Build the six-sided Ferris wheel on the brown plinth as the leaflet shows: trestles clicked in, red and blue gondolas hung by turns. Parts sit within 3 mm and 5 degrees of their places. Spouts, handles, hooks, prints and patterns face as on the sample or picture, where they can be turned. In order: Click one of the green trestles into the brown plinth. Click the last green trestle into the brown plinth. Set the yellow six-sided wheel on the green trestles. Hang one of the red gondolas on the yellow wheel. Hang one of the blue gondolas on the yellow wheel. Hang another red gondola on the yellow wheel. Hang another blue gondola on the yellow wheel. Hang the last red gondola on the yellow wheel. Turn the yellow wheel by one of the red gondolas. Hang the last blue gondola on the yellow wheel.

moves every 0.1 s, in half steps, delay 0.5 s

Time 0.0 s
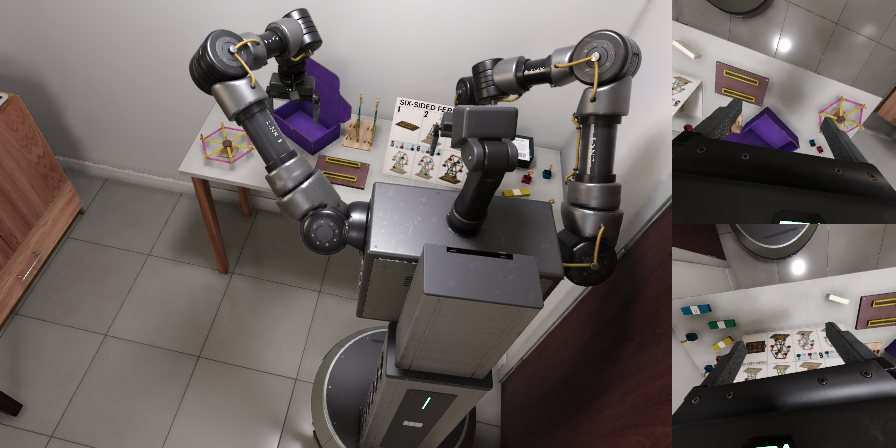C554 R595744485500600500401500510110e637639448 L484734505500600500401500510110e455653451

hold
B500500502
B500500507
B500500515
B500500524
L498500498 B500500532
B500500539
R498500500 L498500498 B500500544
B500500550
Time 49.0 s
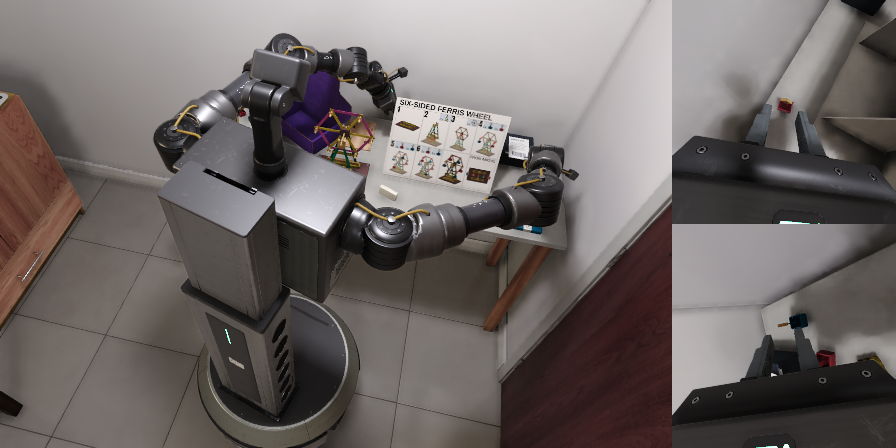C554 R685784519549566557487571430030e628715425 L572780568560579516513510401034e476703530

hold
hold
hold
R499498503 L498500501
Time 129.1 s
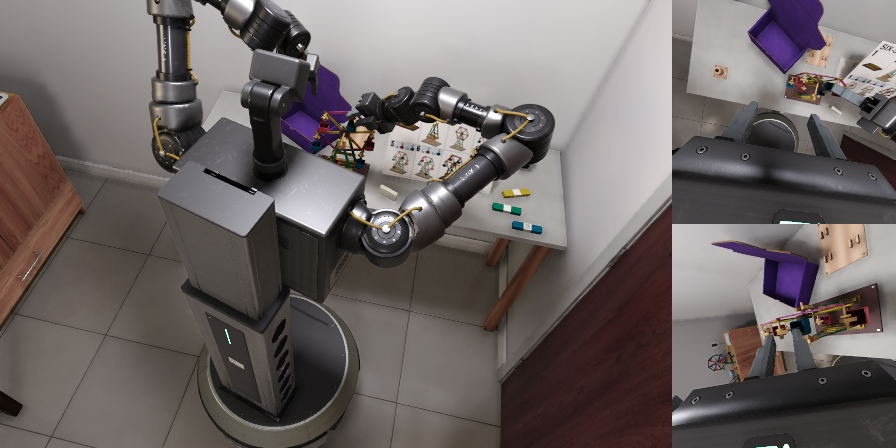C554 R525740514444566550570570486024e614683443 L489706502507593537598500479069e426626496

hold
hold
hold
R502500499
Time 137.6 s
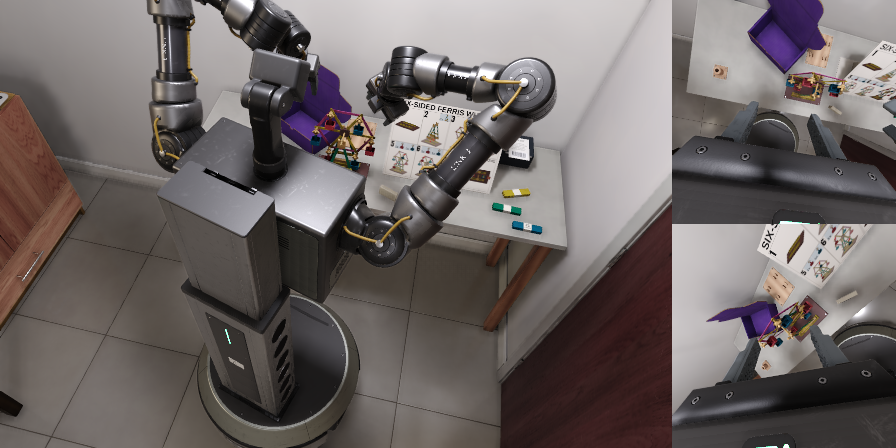C554 R541717499491584554557549434070e597644429 L489706502507593537598500479069e426626496

hold
hold
hold
hold
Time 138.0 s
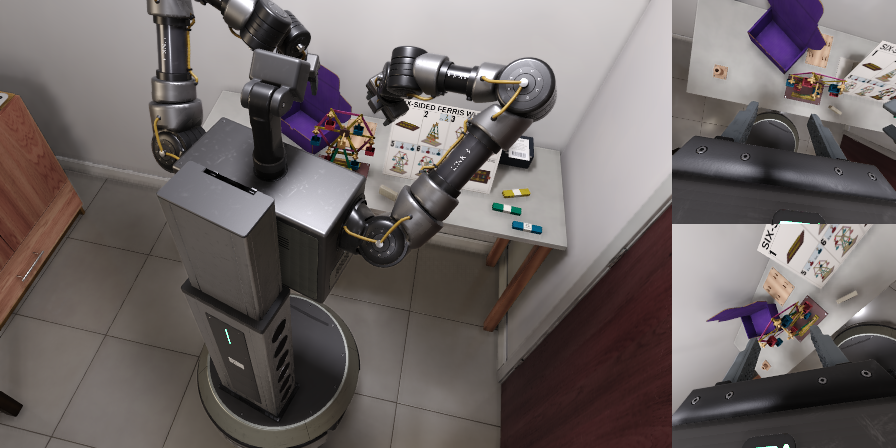C554 R541717499491584554557548434070e597644429 L489706502507593537598500479069e426626496

hold
hold
hold
hold
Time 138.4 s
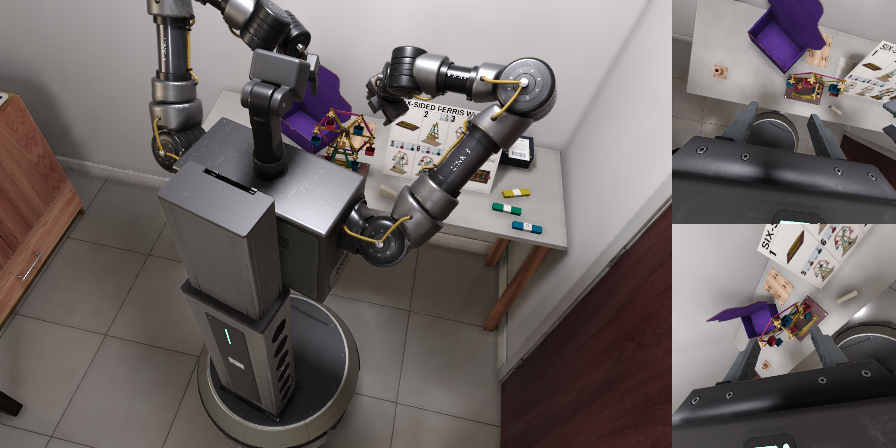C554 R541717499491584554557548434070e597644429 L489706502507593537598500479069e426626496

done
